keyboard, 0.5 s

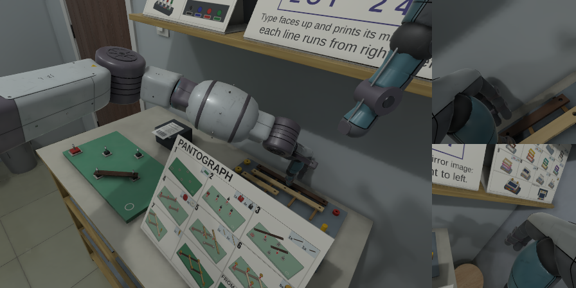R 194 87 173, 0 100 -1, 100 0 7, 119, tips 21 -14 152, 30 130 154, 6 130 155. L 298 542 589, 6 100 5, -69 8 -72, 28, tips 21 -33 153, 34 -82 154, 9 -82 155. Base. Camera 609, 3 58 81, 100 -6 0

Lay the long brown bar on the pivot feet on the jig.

L> d6 f2 s3 q2
